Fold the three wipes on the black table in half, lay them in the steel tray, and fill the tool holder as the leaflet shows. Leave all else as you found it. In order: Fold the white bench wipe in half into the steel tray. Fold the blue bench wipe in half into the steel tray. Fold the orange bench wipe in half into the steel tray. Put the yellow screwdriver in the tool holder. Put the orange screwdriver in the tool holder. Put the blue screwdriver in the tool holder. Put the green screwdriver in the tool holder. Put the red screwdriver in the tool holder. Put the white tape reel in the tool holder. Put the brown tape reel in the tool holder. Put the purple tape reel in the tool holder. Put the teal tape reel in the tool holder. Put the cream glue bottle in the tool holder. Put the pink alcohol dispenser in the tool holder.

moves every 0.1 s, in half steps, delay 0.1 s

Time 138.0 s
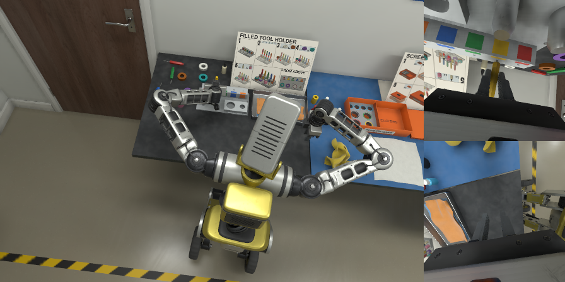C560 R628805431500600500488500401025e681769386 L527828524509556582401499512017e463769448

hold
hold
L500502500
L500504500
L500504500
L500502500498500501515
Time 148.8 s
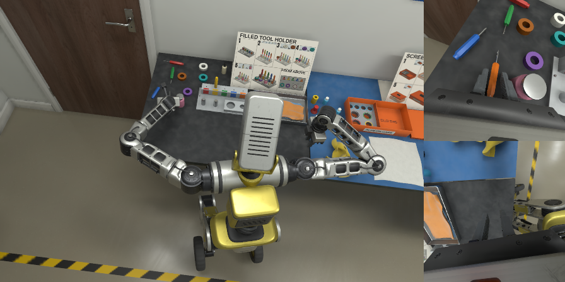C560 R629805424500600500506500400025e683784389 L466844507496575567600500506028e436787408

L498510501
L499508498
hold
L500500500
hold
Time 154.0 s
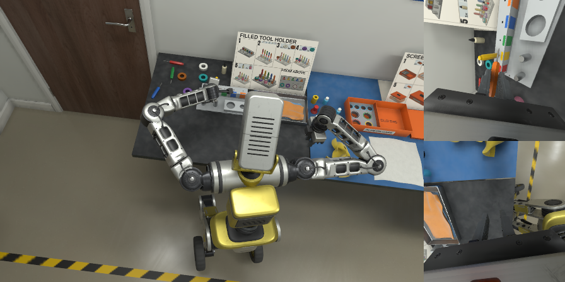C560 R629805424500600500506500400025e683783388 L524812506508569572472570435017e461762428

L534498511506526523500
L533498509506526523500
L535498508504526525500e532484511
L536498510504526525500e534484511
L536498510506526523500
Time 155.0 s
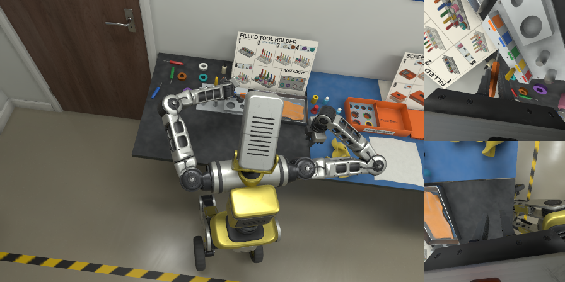C560 R629805424500600500506500400025e683783388 L543811511513567573417548471017e478757434

L536500510506526523500
L536498510506526526500
L536498510506526526500
L536498510506526523500
L536500510506526523500
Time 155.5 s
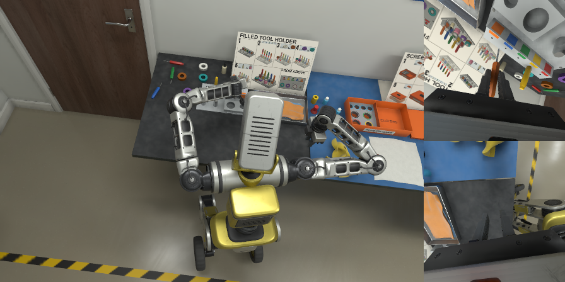C560 R629805424500600500506500400025e683783388 L553811514515566573404527496017e487756436

L533500509506526523500
L533500509506526523500
L530504509503524520500
L528508509504520517500
L520514512503514513500
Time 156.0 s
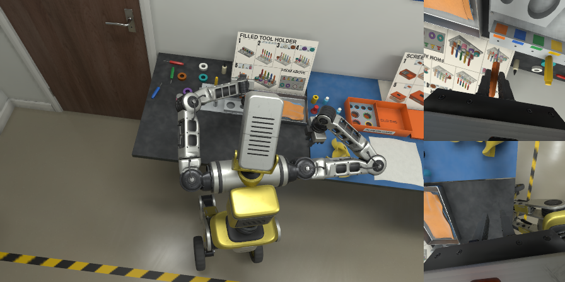C560 R629805424500600500506500400025e683783388 L562812517518567572402505520017e495758437

L512518511502508509500
L506520511
L502518512
L501514507
L500508503
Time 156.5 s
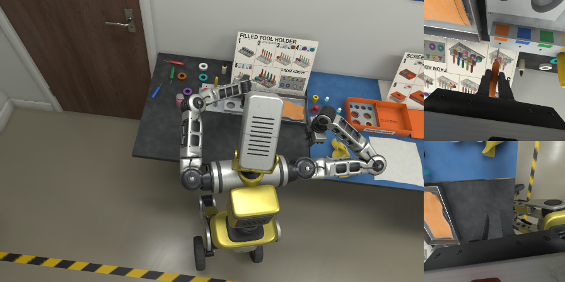C560 R629805424500600500506500400025e683783388 L565817520518567572403500525017e499762439

hold
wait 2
L500500500
L500502497
L500504497
L499504498
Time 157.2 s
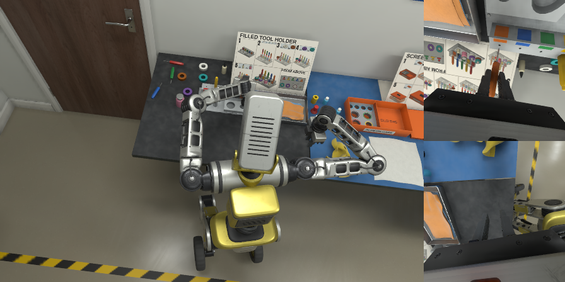C560 R629805424500600500506500400025e683783388 L565818520519567572403500525017e499762439

L500506500
L500506500
L500506500
L500506500
L500506500
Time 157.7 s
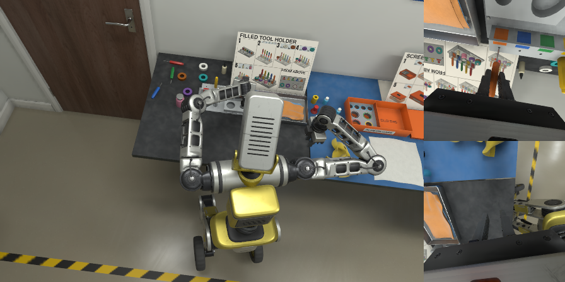C560 R629805424500600500506500400025e683783388 L565819520518567572403500525017e499763439

L500506500
L500508500
L500508500
L500508500
L500508500
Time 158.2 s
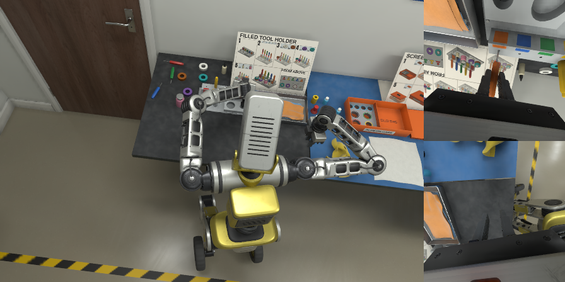C560 R629805424500600500506500400025e683783388 L565821520519567572403500525017e499764439

L500510500
L498510501
L500508500
L500508500
L500510500
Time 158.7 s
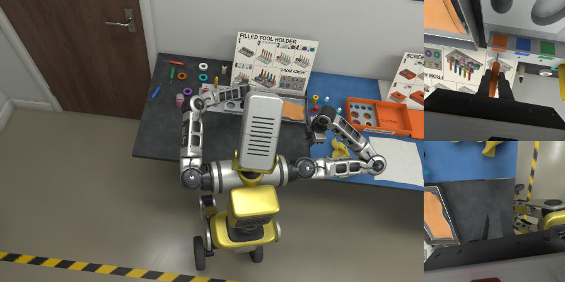C560 R629805424500600500506500400025e683783388 L565824520518567572403500525017e499765439

L500510500
L500508500
L500508500
L500508500
L500508500
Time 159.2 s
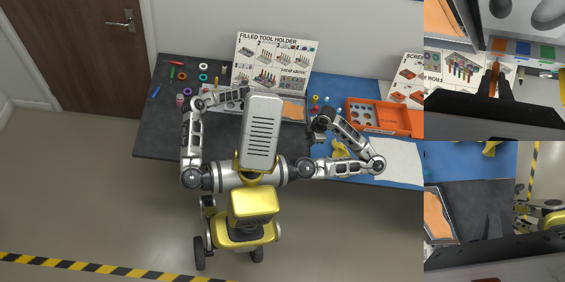C560 R629805424500600500506500400025e683783388 L565826520518567572403500525017e499766440

L500510500
L500510500
L500508500
hold
L500502500
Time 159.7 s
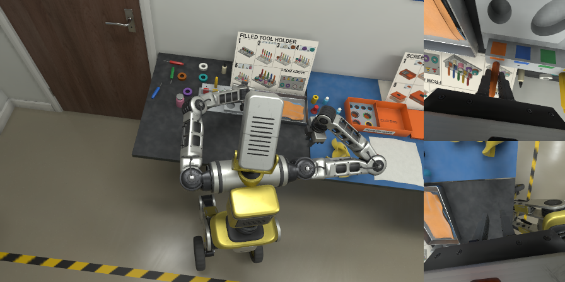C560 R629805424500600500506500400025e683783388 L565828520518567572403500525017e500767440

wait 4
L500502500
L500502500498500501515
L500502500498500501511
hold
hold
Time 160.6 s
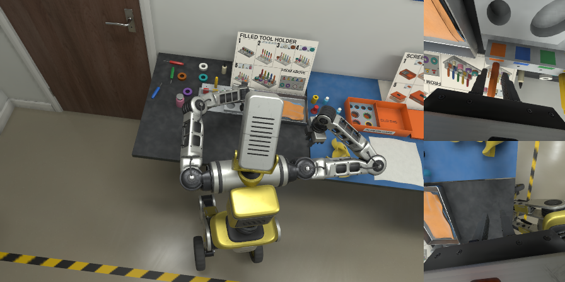C560 R629805424500600500506500400025e683783388 L565829520518567572403499525028e500768440

hold
hold
L499496496
L498492491
L497486487
L493482482
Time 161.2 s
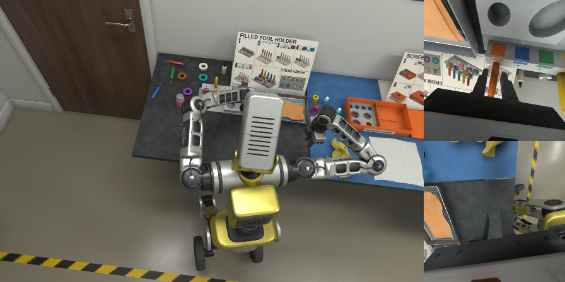C560 R629805424500600500506500400025e683783388 L564827518518567572403499525028e499766440

L488476476500498497500
L486476473499496496506e477470490
L478478476498492491500e474472490
L469484481494488487500
L462488487492482481497
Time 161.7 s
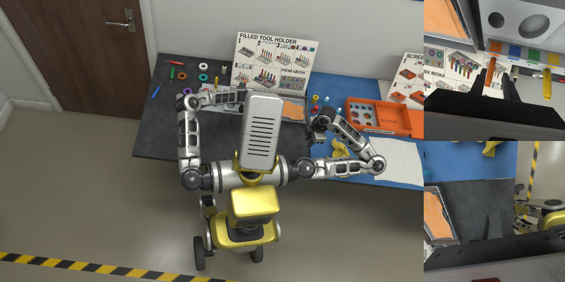C560 R629806424500600500506500400025e683783388 L559821511518567572402507519034e491759437

L457492491492478478500
L454494494491478476500
L452494495491476476500
L452496495493476475500
L452496495493476475500
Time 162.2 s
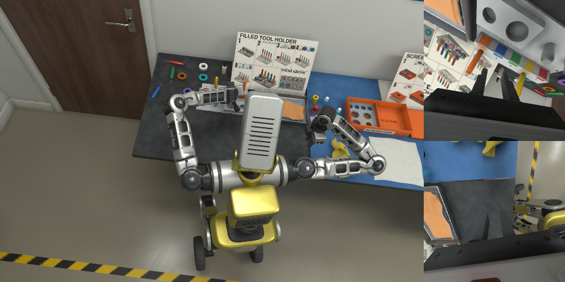C560 R629805424500600500506500400025e683783388 L546819509518568571405530496031e478759435

L452496495490476475500
L452496495490476475500
L452496495493476475500
L452496495493476475500
L452494495491476476500
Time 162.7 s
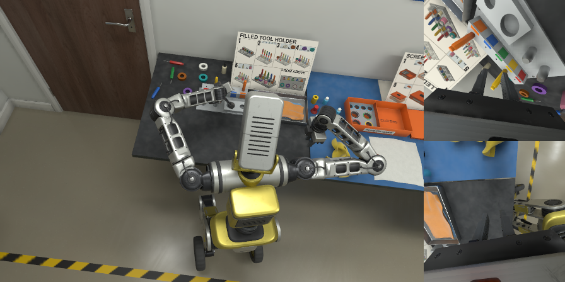C560 R629805424500600500506500400025e683783388 L533818508519569570418550472031e465762430

L454494494491476476500
L452494495492476473500
L451496493492476473500e462502474
L452496495493476475500e464502475
L454494494491476476500
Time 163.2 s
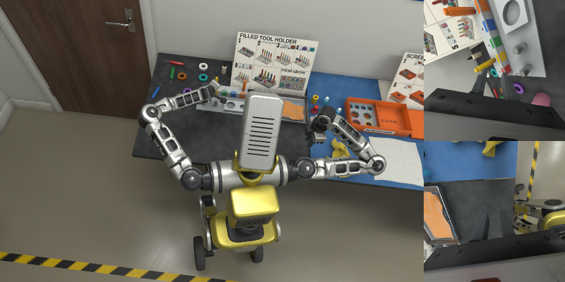C560 R629805424500600500506500400025e683783388 L520816506520570569442565451031e454764424

L452496495491476476500
L452494495493476475500
L452496495493476475500
L453498496490476475500
L453500499491476476500
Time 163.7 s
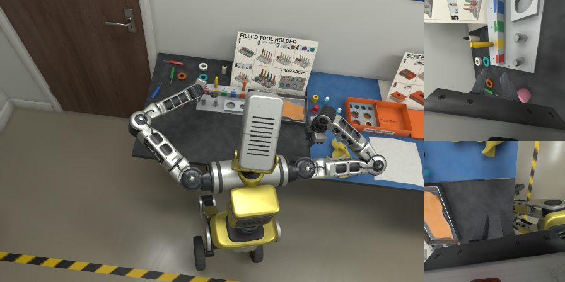C560 R629805424500600500506500400025e683783388 L506815505521571568472570435031e445767416

L451502503491476476500
L452506508491476476500
L453508509491476476500
L453510509491474476500
L452510510491474476500
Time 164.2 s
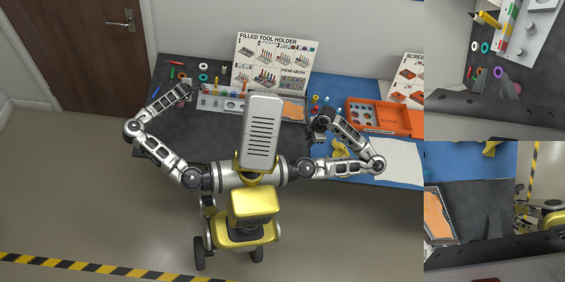C560 R629805424500600500506500400025e683783388 L493817506521571567505567426031e439771411

L452512510491476476500
L452512510491476476500e491506489
L452510510490474478500
L452508510490474478500
L452512510491474476500
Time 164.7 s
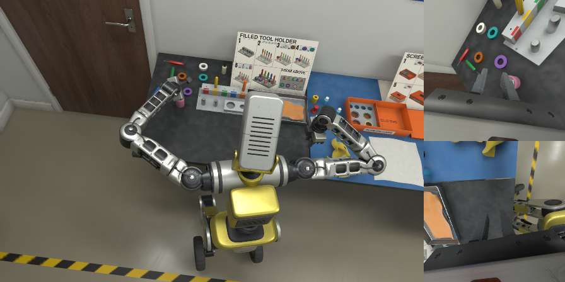C560 R629805424500600500506500400025e683783388 L480820509522573565537555426031e437774409

L452512510492474478500
L455510511492476478500
L455510511491476476500
L452512510490474478500
L452510510490474478500
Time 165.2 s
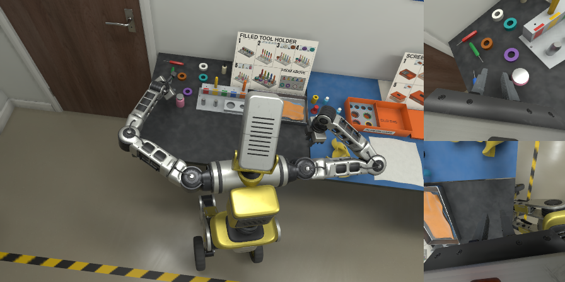C560 R629805424500600500506500400025e683783388 L467823512522573564565538434031e436777407

L453510509491476476500
L452510510491474476500
L453512512491474476500
L456512512492476478500
L455512511491476479500
